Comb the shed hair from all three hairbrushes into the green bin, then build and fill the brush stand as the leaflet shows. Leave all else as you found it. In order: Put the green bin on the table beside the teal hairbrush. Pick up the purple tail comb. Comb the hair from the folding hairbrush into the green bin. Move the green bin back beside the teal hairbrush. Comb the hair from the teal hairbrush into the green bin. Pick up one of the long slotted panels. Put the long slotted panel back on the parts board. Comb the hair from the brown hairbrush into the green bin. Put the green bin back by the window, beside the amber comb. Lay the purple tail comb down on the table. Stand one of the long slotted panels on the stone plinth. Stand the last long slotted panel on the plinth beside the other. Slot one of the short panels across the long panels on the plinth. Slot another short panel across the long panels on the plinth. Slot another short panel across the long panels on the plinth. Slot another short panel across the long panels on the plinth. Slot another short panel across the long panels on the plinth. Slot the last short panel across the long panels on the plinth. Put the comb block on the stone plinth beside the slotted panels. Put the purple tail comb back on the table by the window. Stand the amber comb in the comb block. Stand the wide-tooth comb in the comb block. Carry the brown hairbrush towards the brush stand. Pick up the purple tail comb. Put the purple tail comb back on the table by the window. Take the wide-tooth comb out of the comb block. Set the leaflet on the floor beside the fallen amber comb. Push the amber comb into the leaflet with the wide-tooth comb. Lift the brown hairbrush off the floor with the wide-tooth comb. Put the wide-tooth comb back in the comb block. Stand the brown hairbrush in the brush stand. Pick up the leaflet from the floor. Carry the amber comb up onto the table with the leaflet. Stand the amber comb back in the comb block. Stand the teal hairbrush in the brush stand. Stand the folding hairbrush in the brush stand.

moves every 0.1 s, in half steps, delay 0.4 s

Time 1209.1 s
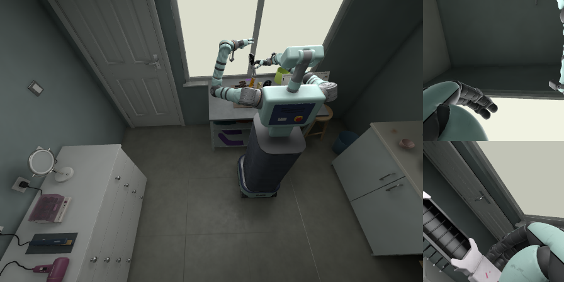C555 R576712575425519437439517578026t513519604i518557606m503558605e674713532 L556661563546547575417552518060t513497605i517425606m503424605e501716510

L502576498530536516500
L504566498526530514500
R504496498 L504548498518522510500
L502530498510514508500
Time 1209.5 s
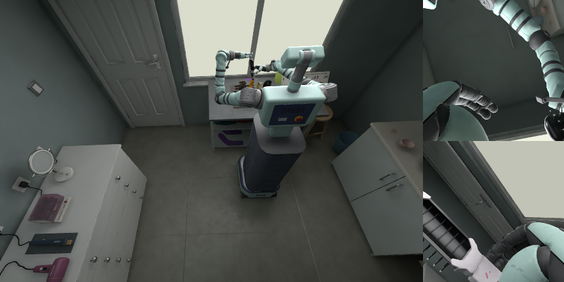C555 R576721574423516439440511579026t513519604i518557606m503558605e673721528 L557680562563536569422534553060t513497605i517425606m503424605e508729506

L502512498504508504500
L502500498502502502500
hold
hold
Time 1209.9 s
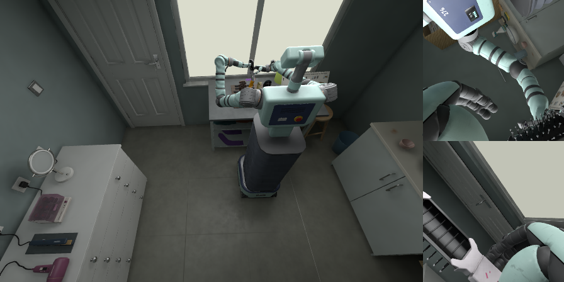C555 R576722574423516439440511579026t513519604i518557606m503558605e673722528 L557695562575530560435514575060t513497605i517425606m503424605e510733504

hold
hold
R502496496
hold
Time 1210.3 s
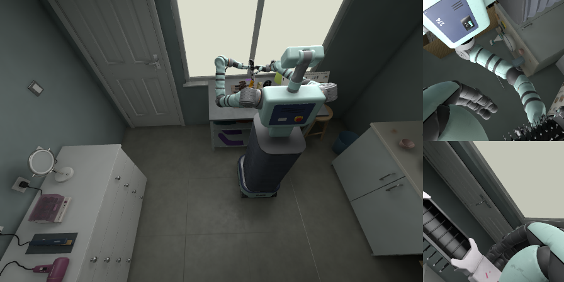C555 R576722575423516439440511579026t513519604i518557606m503558605e673722528 L557697562576530558437511577060t513497605i517425606m503424605e510733504

hold
L510498502
L520502510498502502500
L528506516
R504496498 L534508523498502502500e530500522
L536508523e534500523
L532508519e528502518
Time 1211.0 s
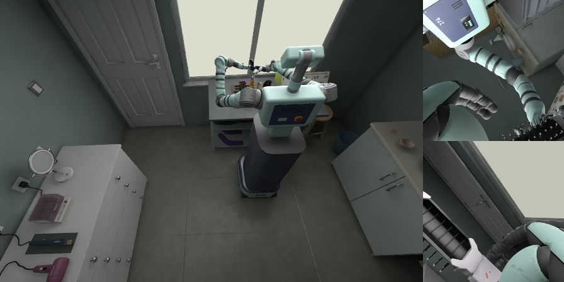C555 R576721574423516439440511579026t513519604i518557606m503558605e673722528 L558697563576530558437511577060t513497605i517425606m503424605e510733504

L528508514500500502500e524502514
L526508514
L520502510
L514500504
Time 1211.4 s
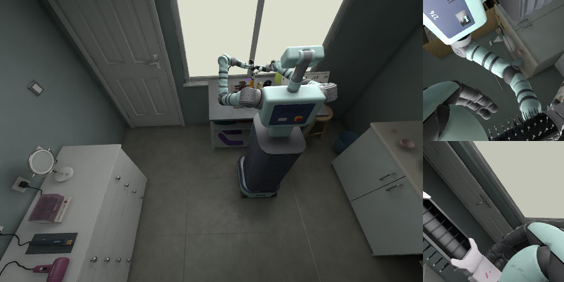C555 R576721574423516439440511579026t513519604i518557606m503558605e673721528 L564700568577532556439512578060t513497605i517425606m503424605e515733508

hold
L502498498
hold
hold
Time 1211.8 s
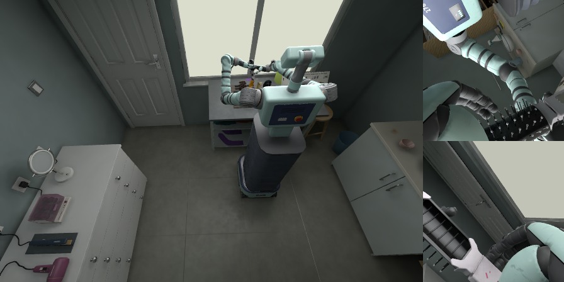C555 R576721574423516439440511579026t513519604i518557606m503558605e673722528 L569702571577532555439512578060t513497605i517425606m503424605e520733511

Lt500498500i500501500m500503500
L502496498t500496500i500504500m500505500
Lt500496500m500505500
Lt500496500i500504500m500505500
Lt500496500i500504500m500505500
Lt500496500i500504500m500505500
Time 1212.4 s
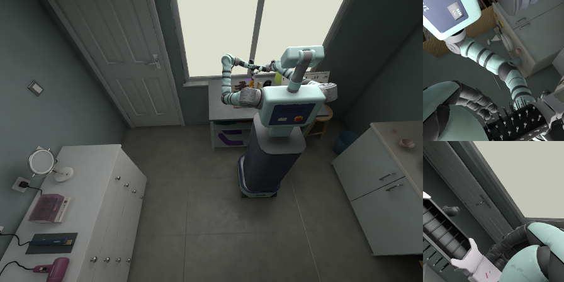C555 R576721574423516439440511579026t513519604i518557606m503558605e673722528 L570702572577532556438512578058t513496605i517425606m503425605e520733511

Lt500496500i500504500m500505500
Lt500496500i501505500m500505500
Lt500496500i501505500m500505500
Lt500496500i500505500m500505500
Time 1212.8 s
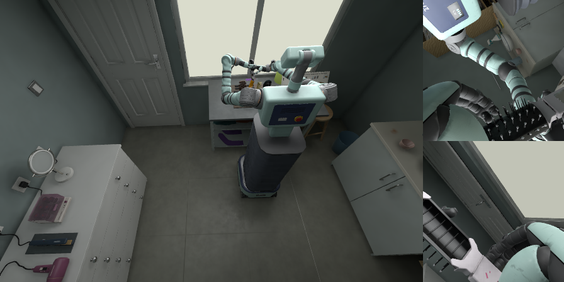C555 R576721574423516439440511579026t513519604i518557606m503558605e673722528 L570702572577532556438512578048t513492605i517431606m503432605e520733511

Lt500496500i500506500m500501500
Lt500501500i500506500m500499500
Lt500499500i500501500m500501500
Lt500494499i500504499m500503499
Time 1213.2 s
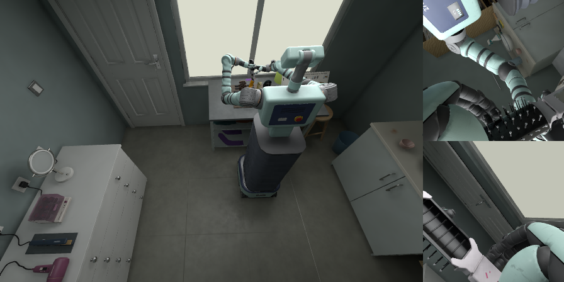C555 R576721574423516439440511579026t513519604i518557606m503558605e673722528 L570702572577532556438512578038t513487605i518436606m503437605e520733511

Lt501487498i500507498m500505499
Lt501485497i499509497m500505498
Li499509498m500505499
Lt500491499i500506499m500504499
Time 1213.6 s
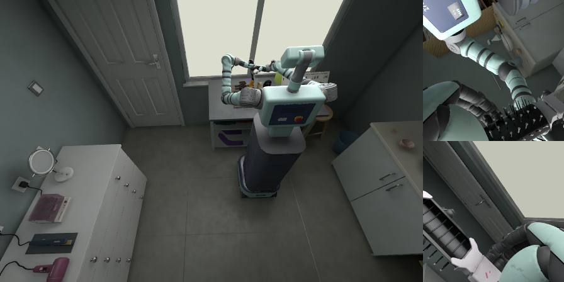C555 R576721574423516439440511579026t513519604i518557606m503558605e673722528 L570702572577532556438512578037t513488605i518439606m503437605e520733511

Lt500492499
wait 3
Rt501507499i500495499m500497499
Rt501500500i500499500m500499500
Rt500499500i500501500m500501500
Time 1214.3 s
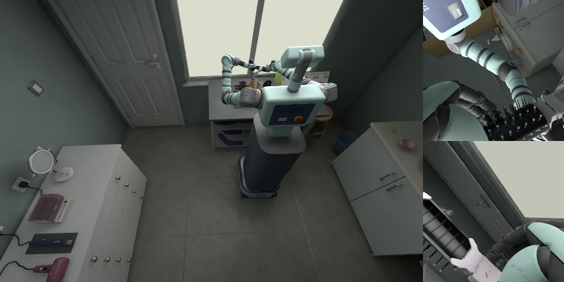C555 R576721574423516439440511579026t513518605i518557606m503558605e673722528 L570702572577532556438512578034t513485604i518439605m503438605e520733511

Rt500499500i500502500m500502500
Rt500498500i500502500m500503500
Rt500497500i500503500m500503500
Rt500492500i500510500m500508500
Rt500489500i500513499m500512500
Rt500492500i500510499
hold
Rt500499500
hold
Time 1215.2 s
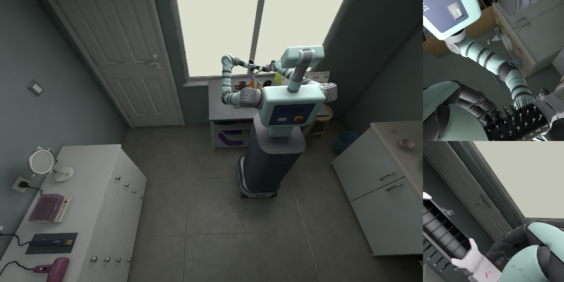C555 R576721574423516439440511579033t513515605i518561606m503561606e673722528 L570702572577532556438512578034t513485604i518439605m503438605e520733511

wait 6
R504496498
R508496502
R516494508
R528490516
R536488525
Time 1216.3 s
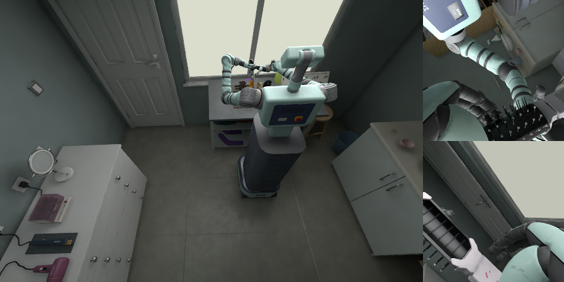C555 R576721574423516439440511579054t513506605i518573605m503573606e673722528 L570702572577532556438512578034t513485604i518440605m503438605e520733511

R542488529
R538490525
R528492518
R518492510
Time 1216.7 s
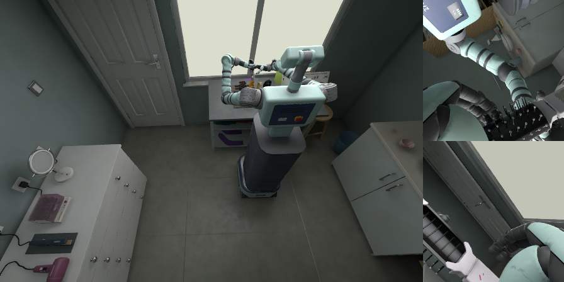C555 R580721577423516439440511579054t513506605i518573605m503573606e674721528 L570702572577532556438512578034t513485604i518440605m503438605e520733511

hold
hold
hold
hold
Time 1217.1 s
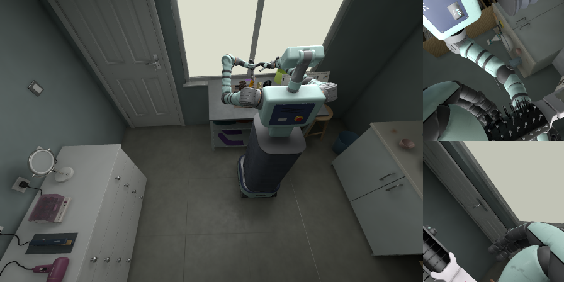C555 R587719583423516439440511579054t513506605i518573605m503573606e675718530 L570702572577532556438511578034t513485604i518440605m503438605e520733511

R514494492 L508498498498494502500
R530488486 L516500500498488504500
R552480479 L528502502496482510500
R571474469 L538504505494478512500
R583470465 L544504505492472514500
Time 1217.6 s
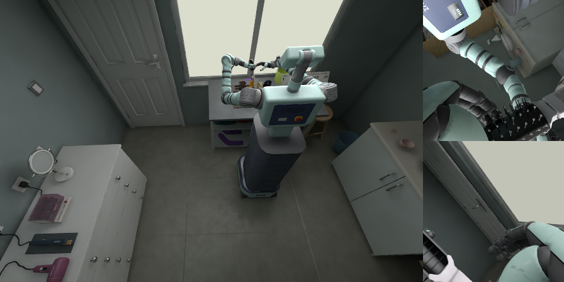C555 R588719584423516439440511579054t513506605i518573605m503573606e675718530 L570702572577532556438511578034t513485604i518440605m503438605e520733511

R587470465 L546506505492470514500
R581472467 L542508505492470514500t501490499i499508499m501505499e532510503
R566474471 L538512507494468514500t501488498i499508498
R544480479 L532524505496468512500t501487498i499509498
